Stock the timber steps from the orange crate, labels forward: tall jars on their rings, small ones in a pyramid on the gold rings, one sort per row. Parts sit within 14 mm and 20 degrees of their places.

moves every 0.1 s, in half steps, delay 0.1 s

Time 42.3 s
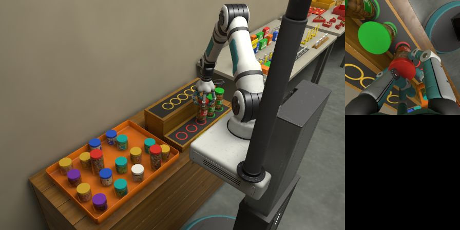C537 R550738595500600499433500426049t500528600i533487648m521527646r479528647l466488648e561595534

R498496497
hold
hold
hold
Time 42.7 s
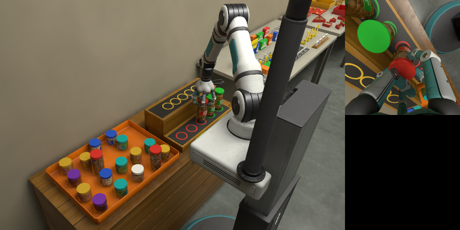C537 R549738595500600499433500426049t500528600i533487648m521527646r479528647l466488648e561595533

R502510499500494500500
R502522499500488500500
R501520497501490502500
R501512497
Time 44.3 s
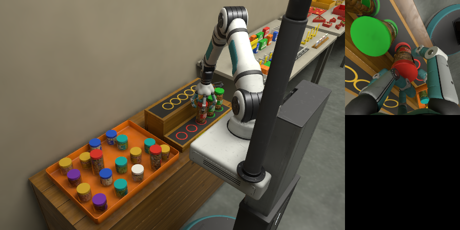C537 R549743595500600500438499422063t500528600i543485647m527537646r473537646l457486647e561598536

R501478497500498500500
R497458495500496500500
R486456480502490499500
R471464457500484500500
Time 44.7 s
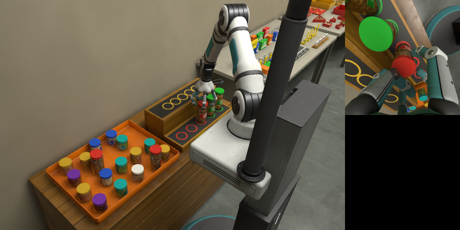C537 R549737595500600500440500420063t500528600i543485647m527536646r474536646l457486647e561595533

R451472429500474500500
R435480406500466500500
R427488394500460500500
R426492393500458500500
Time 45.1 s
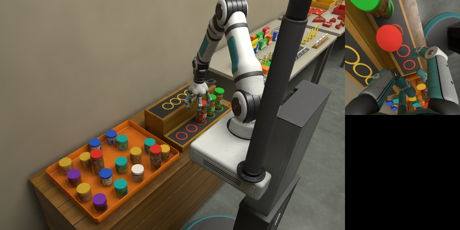C537 R537732578500600501459500409063t500528600i543485647m527536646r474536646l457486647e556586525

R427496394500456500500
R427498394498454501500
R425502395498454501500
R427504394498454501500
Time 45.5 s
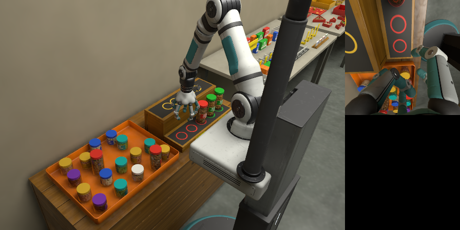C537 R520732554500600501492501400063t500528600i543485647m527536646r474536646l457486647e546580513

R427504394498456501500
R427506394498456501500
R425510395498456501500
R427512399498460501500
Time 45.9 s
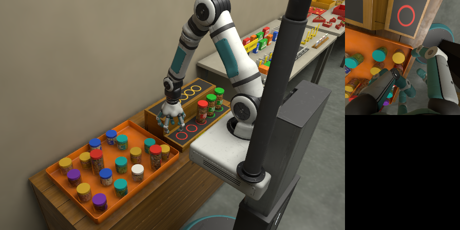C537 R503733531501600501526500404063t500528600i543485647m527536646r474536646l457486647e535578503

R432516405498464501500
R441520416499470503500
R458520439499480503500
R476518465498488501500
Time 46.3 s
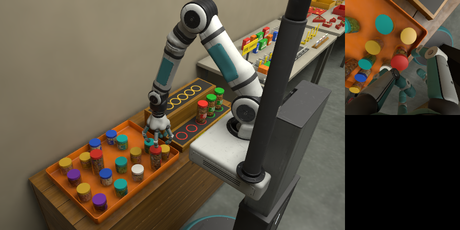C537 R489737511500600501550501414062t500528600i543485647m527536646r474536646l457486647e524580492

R489512485498494501500
hold
hold
hold
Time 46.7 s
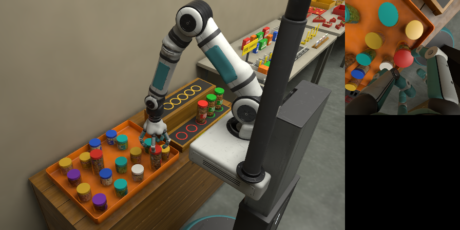C537 R486739508500600500554500416063t500528600i543485647m527536646r474536646l457486647e520582490

hold
hold
R504498502
hold
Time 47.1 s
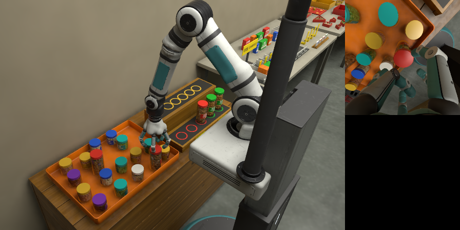C537 R486739508500600500554500416062t500528600i543485647m527536646r474536646l457486647e520582490

R504500502
hold
hold
hold
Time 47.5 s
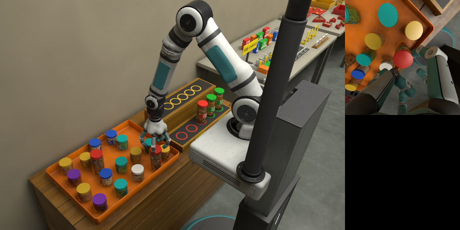C537 R487740508500600500554500416063t500528600i543485647m527536646r474536646l457486647e520582491

R504524500
R505550502
R505554502
R505542502
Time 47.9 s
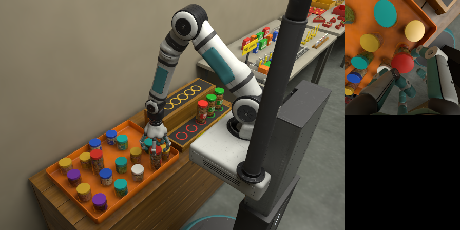C537 R487747508500600500554500416063t500528600i543485647m527536646r474536646l457486647e517586493

R504526500
R503512501
hold
R503500501
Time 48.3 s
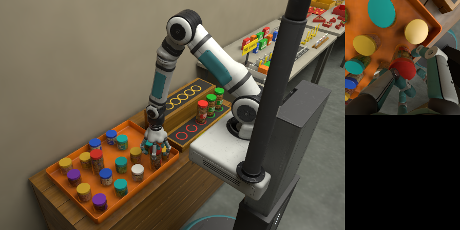C537 R487752508500600500554500416063t500528600i543485647m527536646r474536646l457486647e513592495

hold
hold
Ri490504500m493492500r506492500l510504500
Rl511504500
Ri490504500l511504500
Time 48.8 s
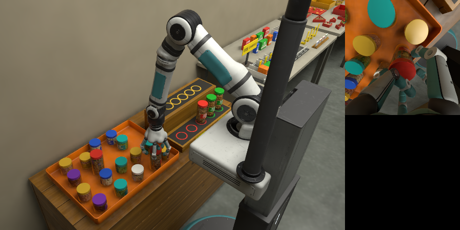C537 R487752508500600500554500416058t500528600i539487647m524533646r476533647l461487647e513592495

Ri492503500l508502500
Ri491503499m499498500r502497500l512504498
Ri488503499m498496500r503496500l513504498
Ri487503497m497494500r504494499l515504496
Ri485503496m496493499r504493498l517504494
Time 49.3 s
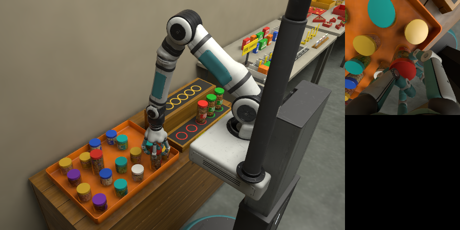C537 R487752508500600500554500416052t500528600i534489648m522530647r479530647l466490648e513592495

Ri482504493m495492498r504491497l518504493
Rm494491496r504491496
hold
hold
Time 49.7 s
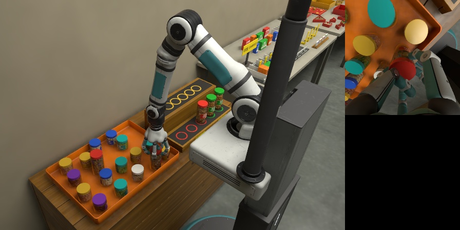C537 R487752508500600500554500416049t500528600i533488648m521528647r479528647l467488649e513592495

R502474499500502500500
R502444499500508500500
R503418501500518500500
R505404504500526500500
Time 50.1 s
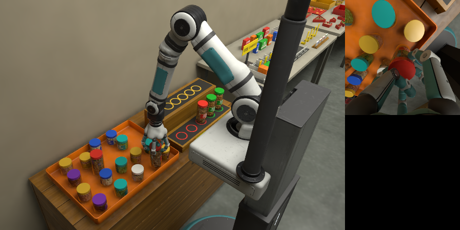C537 R487744508500600500549500413048t500528600i533487648m521527647r479527646l466488649e516587493

R514410517500528500500
R528428537500528500500
R542448561498532501500
R550462577500536500500
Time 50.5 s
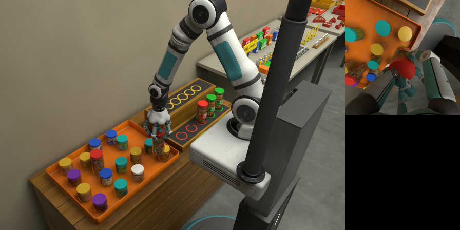C537 R491727514500600500529501404048t500528600i533487648m521527647r479527646l466487649e530574489

R558476582499536498500
R558484582500536500500
R558490582502538499500
R557494580502538499500
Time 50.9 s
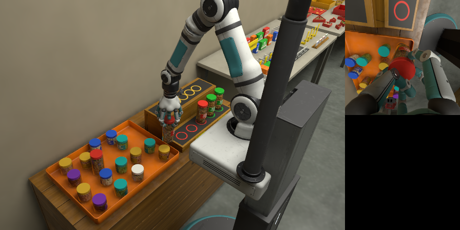C537 R503722532499600500501500400048t500528600i533487648m521527647r479527646l466487649e540572495

R557498580500536500500
R557502580500536500500
R556504583502538499500
R556506583502538499500
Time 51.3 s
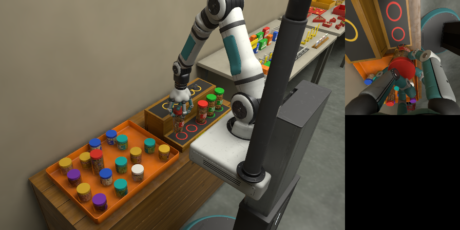C537 R516723550499600499473499404048t500528600i533487648m521527647r479527646l466487649e546574504

R559510584502536499500
R559514584502536499500
R557518580502534499500
R549524571502530499500
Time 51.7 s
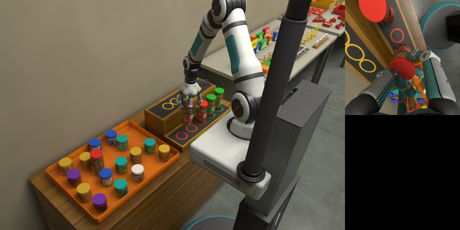C537 R528726569500600500447500416048t500528600i533487648m521527647r479527646l466487649e551579514

R533532546500522500500
R516538521500516500500
R505538504502512499500
R502534499502510499500
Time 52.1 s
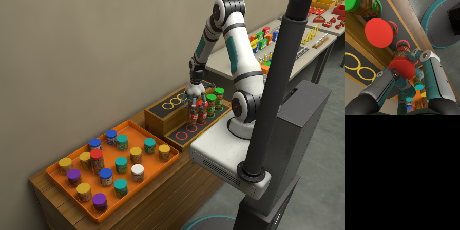C537 R534734578500600499434499425048t500528600i533487648m521527647r479527646l466487649e553586524

R501520497502506499500
hold
hold
hold
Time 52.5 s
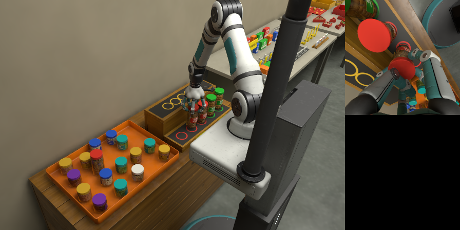C537 R534738578500600500431500428048t500528600i533487648m521527647r479527646l466487649e552589526

hold
hold
R501496497
R500496496
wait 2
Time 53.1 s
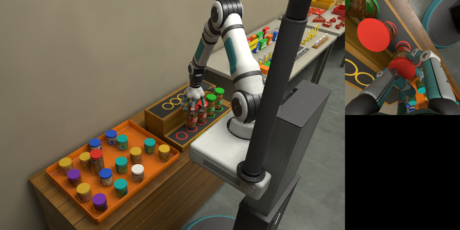C537 R534738578500600500431500428048t500528600i533487648m521527647r479527646l466487649e552589526

hold
R501510497498498501500
R502522496498494501500
R503522498501494502500
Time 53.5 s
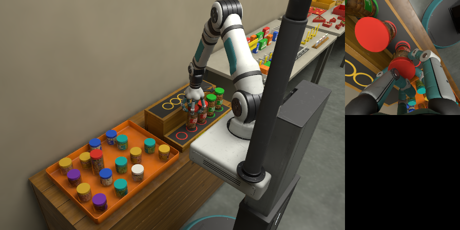C537 R534740578500600499432500427048t500528600i533487648m521527647r479527646l466487649e552590527

R502514499
hold
hold
hold
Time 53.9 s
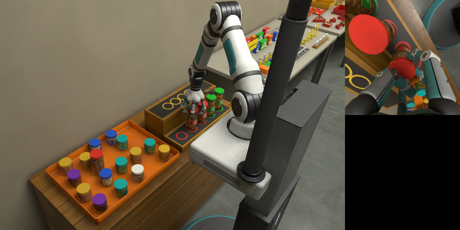C537 R534742578499600500433500425048t500528600i533487648m521527647r479527646l466488649e552592528

Ri511496500m507509500r493509500l490497500
Rm506508499r494508499l488496500
Ri510496499
R502500499i508497499m507509499r495507499
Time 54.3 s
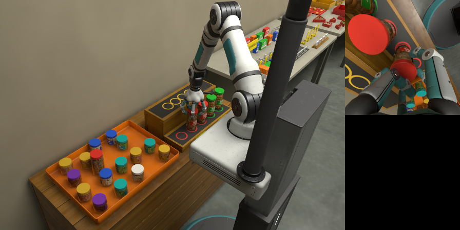C537 R534743578499600500433500425058t500528600i540485648m525533646r475533646l459485649e552592529

Ri502501499m502504500r499503500l500500499
Ri500502500m500502501r500502501l502502499
Rm498499501
Ri498501500r501499501l501502499
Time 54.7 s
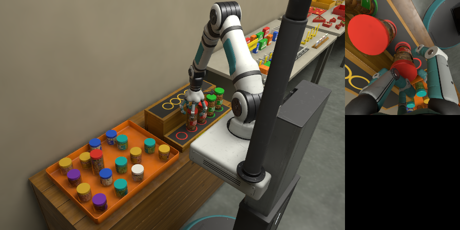C537 R534743578499600500433500425064t500528600i544485647m527538646r473537646l457485648e552592529

Ri499501499m499499500
Rl500500499
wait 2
R502478499500502500500
R498460497500506500500
R486460487500516500500
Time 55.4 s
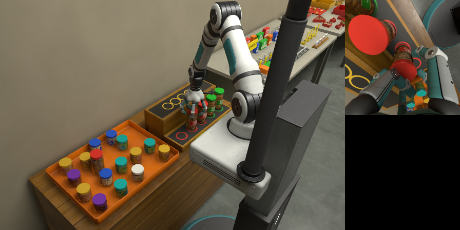C537 R534741578499600500433500426063t500528600i543486646m527537646r473536647l457486647e552591528

R466468473500528500500
R439474457500544500500
R415480440500558500500
R404488432498566501500
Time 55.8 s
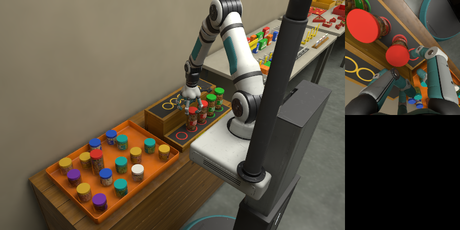C537 R526734573500600500418500442063t500528600i543486646m527537646r473536647l457486647e549585521

R404490432498570501500
R407494433498572501500
R408496435498574501500
R411496436498574501500
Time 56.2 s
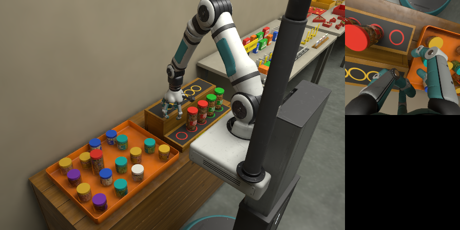C537 R505732558500600500400500491063t500528600i543486646m527537646r473536647l457486647e538583513

R412498437501574502500
R414500438501574502500
R415500440498574501500
R414500441498576501500
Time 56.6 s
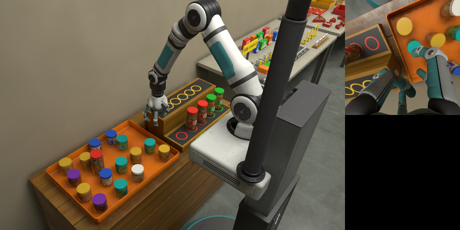C537 R485732544500600501411500546063t500528600i543486646m527537646r473536647l457486647e527584505

R412500437499578503500
R411502436499578503500
R409502437499578503500
R408504435499578503500
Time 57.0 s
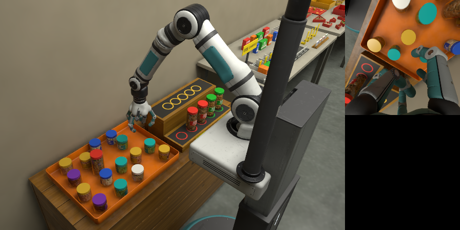C537 R465732530500600501451500587063t500528600i543486646m527537646r473536647l457486647e517588497

R405506434498580501500
R403506431498580501500
R402508432499576503500
R403510431501574502500
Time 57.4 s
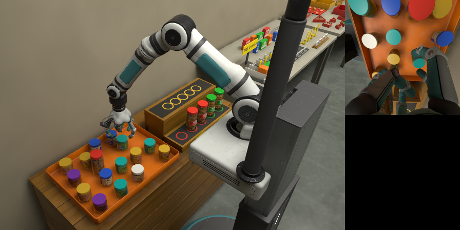C537 R443734515501600500510500600063t500528600i543486646m527537646r473536647l457486647e507596489

R411512436501566502500
R420514444499556503500
R441514460499542503500
R465514474499526503500
